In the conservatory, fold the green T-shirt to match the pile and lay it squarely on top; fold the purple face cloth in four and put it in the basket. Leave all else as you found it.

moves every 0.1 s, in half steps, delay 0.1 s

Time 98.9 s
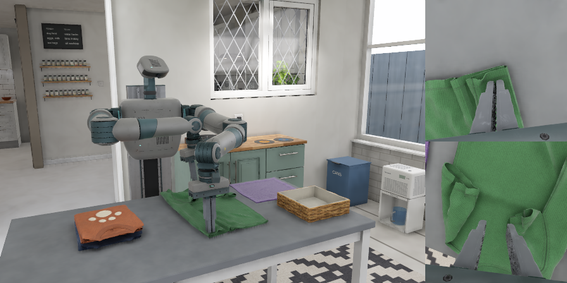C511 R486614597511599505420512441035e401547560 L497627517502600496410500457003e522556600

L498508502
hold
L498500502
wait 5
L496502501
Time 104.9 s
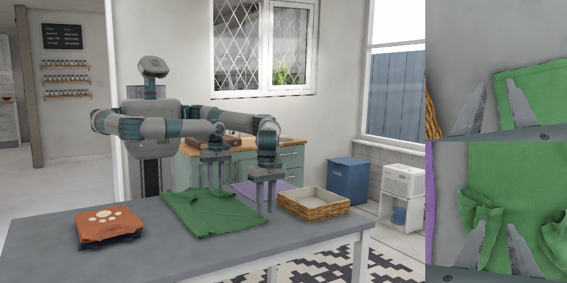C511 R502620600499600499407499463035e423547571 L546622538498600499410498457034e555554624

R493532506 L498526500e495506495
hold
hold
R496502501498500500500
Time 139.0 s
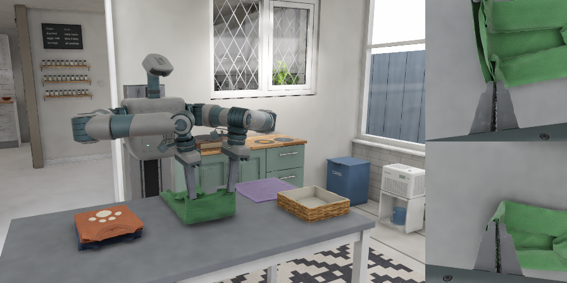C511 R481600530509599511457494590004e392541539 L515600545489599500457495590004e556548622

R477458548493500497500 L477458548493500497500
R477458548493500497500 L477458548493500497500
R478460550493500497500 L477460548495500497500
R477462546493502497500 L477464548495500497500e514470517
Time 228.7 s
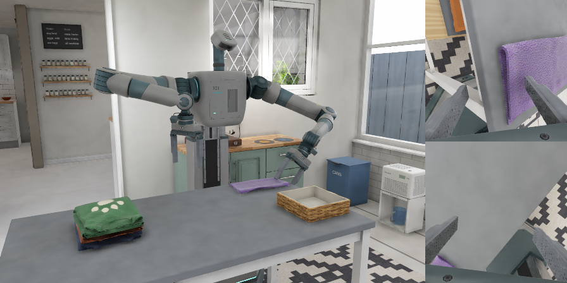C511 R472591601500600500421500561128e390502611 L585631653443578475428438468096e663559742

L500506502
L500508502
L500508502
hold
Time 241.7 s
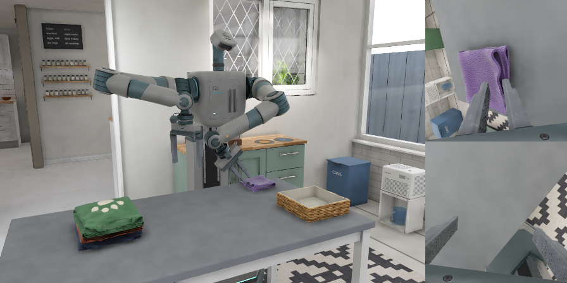C511 R472591601500600500421500561128e390502610 L539618632559576526430565470022e572531639

L489464498
L500460502
L507470505
hold
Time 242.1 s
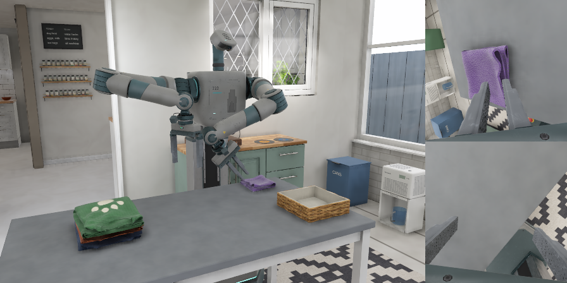C511 R472591601500600500421500561128e391502610 L537613631559576526430564469022e571528639

hold
hold
hold
L509498506497500505533
L521494512494500511500e547476502
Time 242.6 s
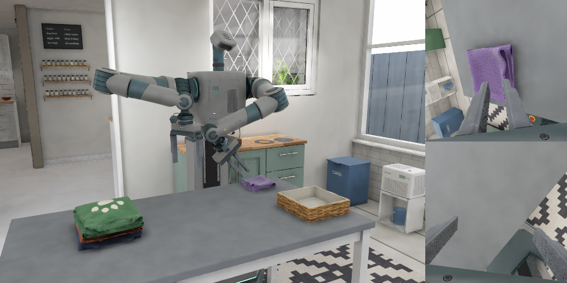C511 R472591601500600500421500561128e391502610 L537610631559576526430564469022e572527639

L537492519490500522500e592464509
L551494526486498530500
L562496530484498538500
L568500532482498541530
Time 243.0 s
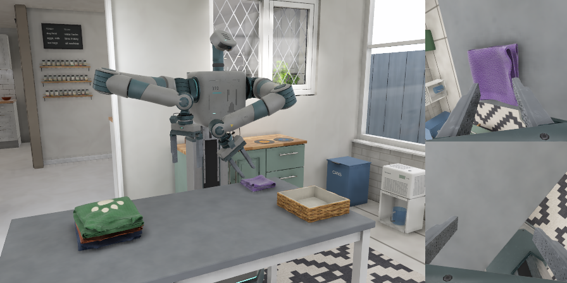C511 R472591601501600500421500561128e391502610 L542609633551583522424556467055e584523640

L571504534481500545500
L571510534481500545500
L571522534481500545500
L569534534481498545500
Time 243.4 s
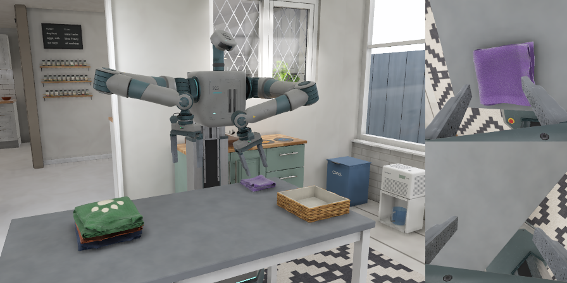C511 R472591601500600500421500561128e390502611 L553610638529595512413531462085e612521649

L564544533482498543500
L558550531484500538500
L548548524486500532500
L537540519489500523500e573524583
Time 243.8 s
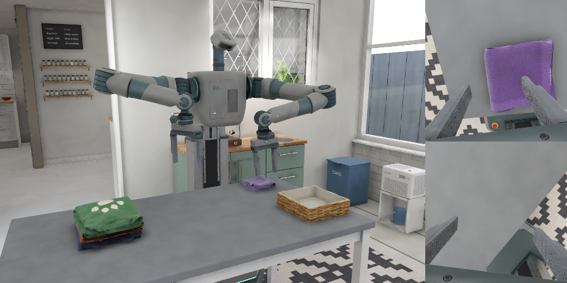C511 R472591601500600500421500561128e390502611 L564616643505600502409505459085e638527668

L523526511493500514500
hold
hold
hold
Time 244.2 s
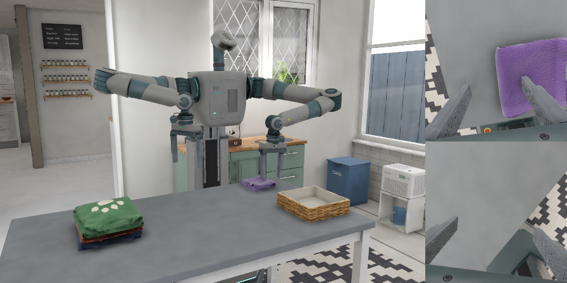C511 R472591601500600500421500561128e390502611 L569621646494600497409493460085e648531679

L500502502
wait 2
L500504502
L500506502
L500508502
L500508502
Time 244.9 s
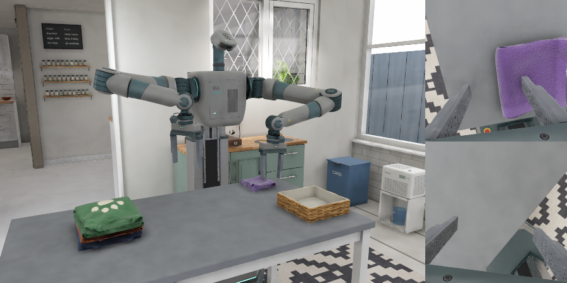C511 R472591601500600500421500561128e390502611 L569621645494600497409493459085e648531679

hold
L500506502
L500506502
L501508504
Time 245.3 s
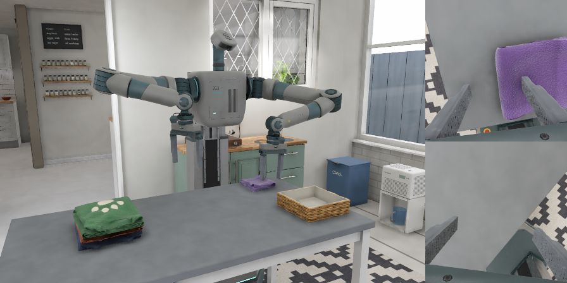C511 R472591601500600500421500561128e390502611 L569622645494600497409493459085e648532679

hold
L500508502
hold
L500508502
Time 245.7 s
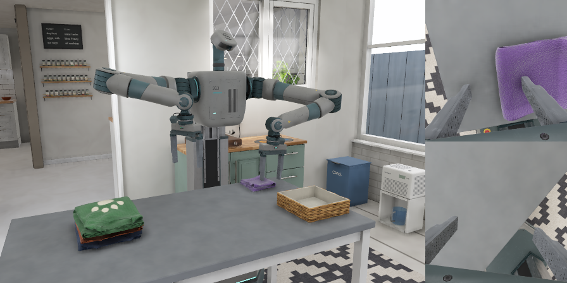C511 R472591601500600500421500561128e390502611 L569623646494600497409493459085e648532679

hold
L501508504
L500508502
L500508502
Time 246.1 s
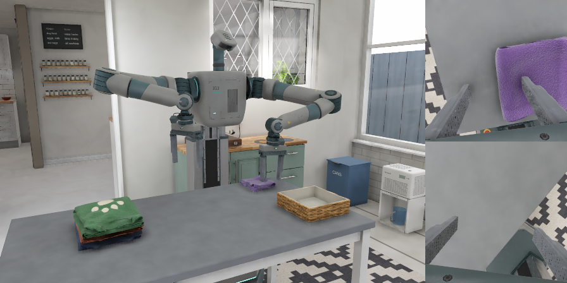C511 R472591601500600500421500561128e390502611 L569624646494600497409493460085e648533679

L500506502
L500506502
L500508502
L500508502
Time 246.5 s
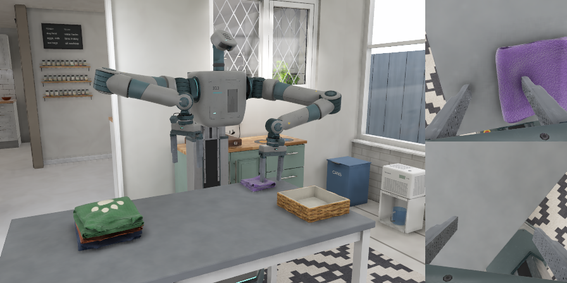C511 R472591601500600500421500561128e390502611 L569625645494600497409493460085e648534679

L500508502
L500508502
L501508504
hold
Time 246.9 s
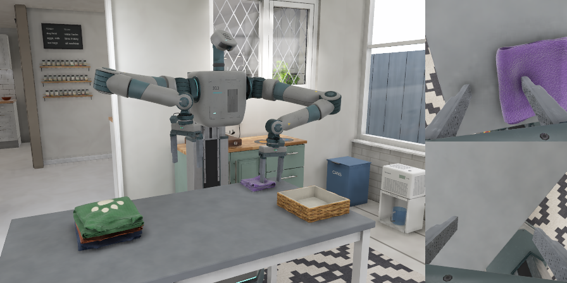C511 R472591601500600500421500561128e390502611 L569626645494600497409493460085e647534679

L500506502
L500502502
hold
hold
hold
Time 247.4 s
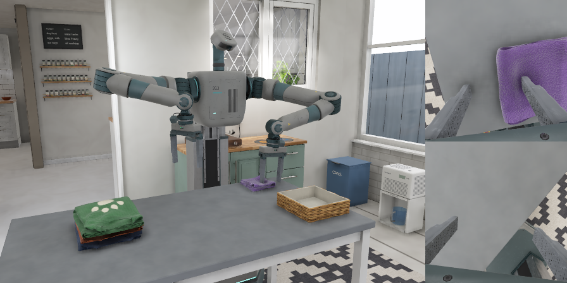C511 R472591601500600500421500561128e390502611 L569626646494600497409493460085e648535679

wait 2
L505502505
L511502506
L518502508
L523504511
L528504515
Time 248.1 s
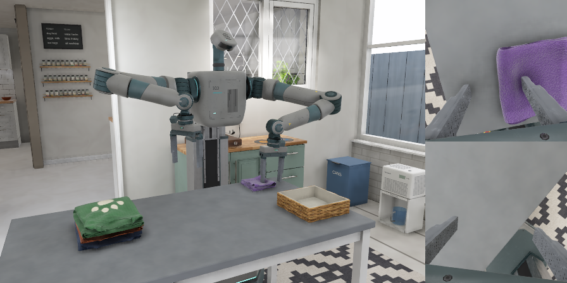C511 R472591601500600500421500561128e390502611 L570626646494600497409493460086e648534680

L532504518
L535502519
L537502519
L537502519
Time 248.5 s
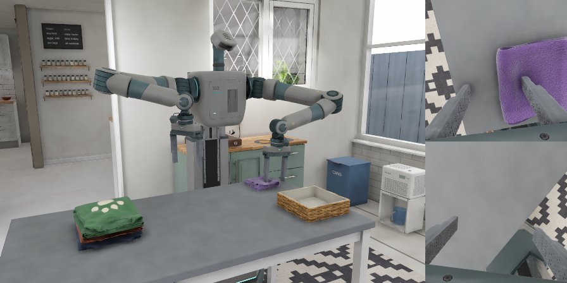C511 R472591601500600500421500561128e390502611 L574626648494600497409493460086e652534685

L539504518500500500500
L536504517500500502500
L536504517499500504500
L534506517496500509500
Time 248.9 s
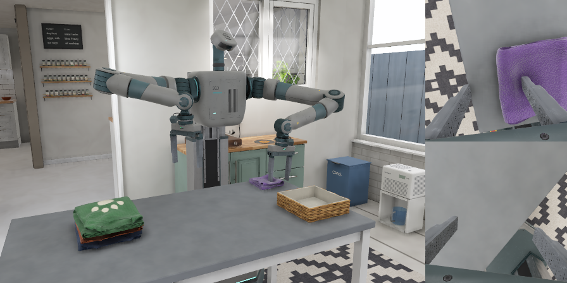C511 R472591601500600500421500561128e390502611 L580626651493600497409492460086e656533691

L532510516493500516496
L528514515490500522500e541498585
L525514513487500527496e538502594
L523514511486500530500e537500598
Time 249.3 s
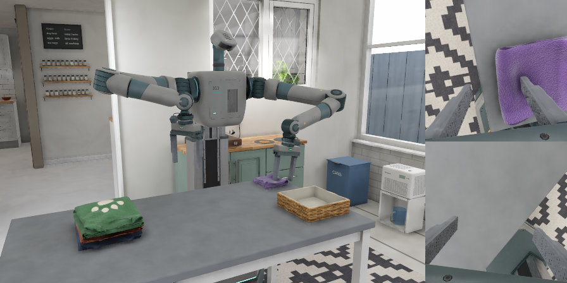C511 R472591601500600500421500561128e390502611 L585627653485599494410484460082e662533702

L521514512484500532496
L519514510485498534500
L518514508485498534495
L516512509485500534500
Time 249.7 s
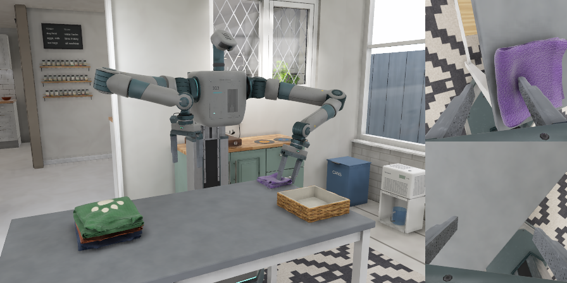C511 R472591601500600500421500561128e390502611 L589628655467593486415465462075e667534719

L516510507484500532496
L516510507486500530500
L516510507487500527495
L512508508489500527500
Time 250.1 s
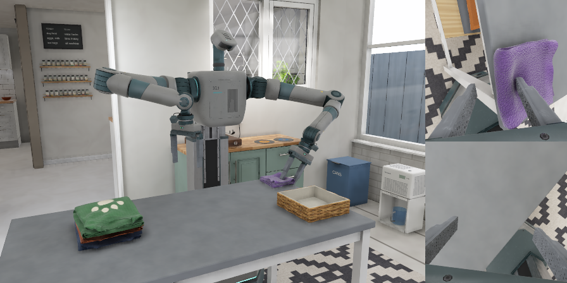C511 R472591601500600500421500561128e390502611 L591630656450584478423446466067e670536732

L511506506489498523495
L509504504492498518500
L509504502493498514500
L502502502496500509500
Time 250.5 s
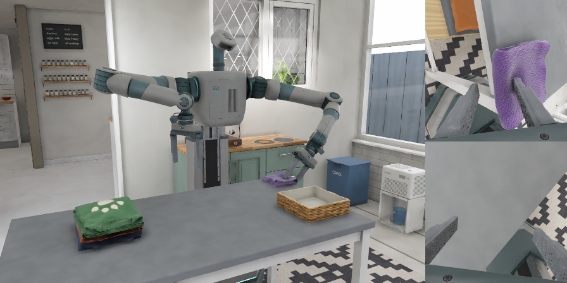C511 R472591601500600500421500561128e390502611 L593630657439575473432434469059e670539740

hold
hold
hold
hold
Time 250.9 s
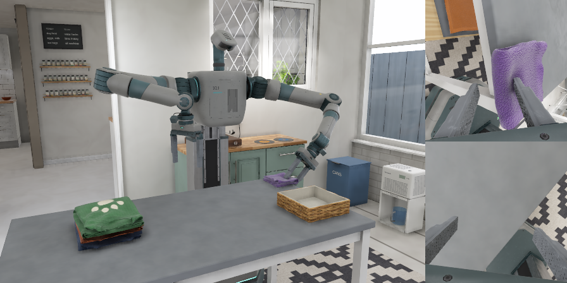C511 R472591601500600500421500561128e390502611 L594630657436572471435430471059e670540742

L498502500500500500493
L496498501500500500486
L494496499
L494498499502500498492
L494496499
